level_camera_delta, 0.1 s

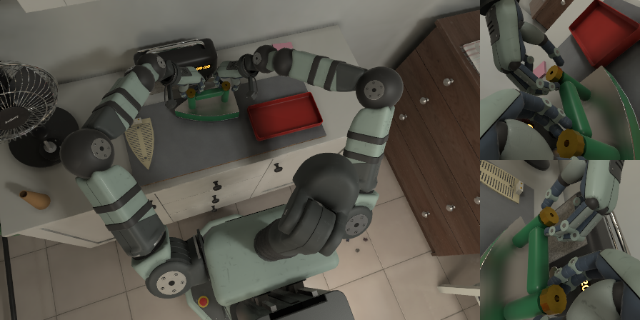R 44 873 540, 2 100 0, -93 1 36, 30, tips 12 18 104, 20 60 105, 5 60 105, -9 36 48. L -61 870 511, 0 100 0, -84 0 -54, 30, tips 11 -17 105, 20 -60 106, 5 -60 105, -8 -35 48. Base. Camera 1016, 9 94 32, 100 -10 0

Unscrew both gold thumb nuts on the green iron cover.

R499499500501555501501t500500500m500500500r500499504 L500501500501555500501t500500500i500500500m500500500r500500502 B500500500
